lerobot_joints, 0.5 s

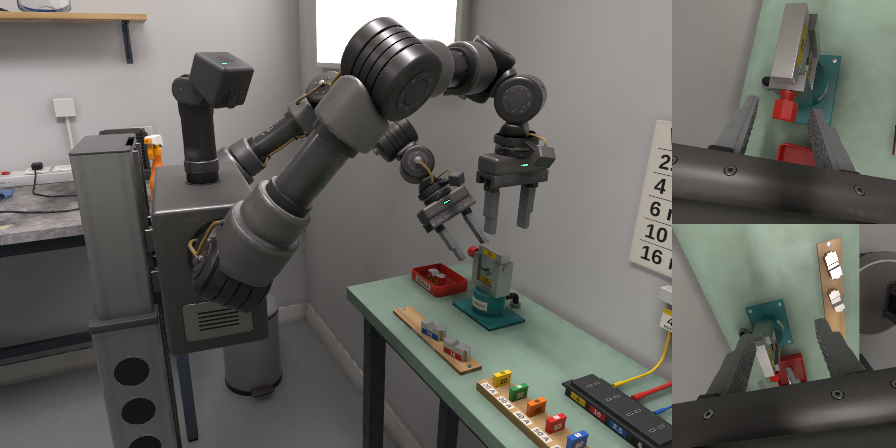R joints 149 19 -143 83 -75 57 40, 532 -303 1081, 0 0 -100, -100 -8 0, 60. L joints 126 -2 -115 91 -31 6 103, 570 -150 973, 37 -54 -75, -92 -8 -39, 50. Torso joints 555. Base. Camera 7 -975 1363, 29 90 -33, 95 -31 -1
{"right_j1.pos": 149.1, "right_j2.pos": 19.0, "right_j3.pos": -143.1, "right_j4.pos": 83.0, "right_j5.pos": -74.8, "right_j6.pos": 56.5, "right_j7.pos": 39.9, "right_grip.pos": 54, "left_j1.pos": 126.1, "left_j2.pos": -2.0, "left_j3.pos": -115.0, "left_j4.pos": 91.0, "left_j5.pos": -31.3, "left_j6.pos": 6.4, "left_j7.pos": 103.2, "left_grip.pos": 46, "t1.pos": 554.9, "forward.pos": 0.0, "left.pos": 0.0, "turn_left.pos": 0.0}

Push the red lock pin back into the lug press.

{"right_j1.pos": 149.1, "right_j2.pos": 19.0, "right_j3.pos": -143.2, "right_j4.pos": 83.0, "right_j5.pos": -74.8, "right_j6.pos": 56.5, "right_j7.pos": 39.9, "right_grip.pos": 54, "left_j1.pos": 133.3, "left_j2.pos": 7.6, "left_j3.pos": -111.4, "left_j4.pos": 100.9, "left_j5.pos": -34.7, "left_j6.pos": 9.6, "left_j7.pos": 104.9, "left_grip.pos": 46, "t1.pos": 554.9, "forward.pos": 0.0, "left.pos": 0.0, "turn_left.pos": 0.0}
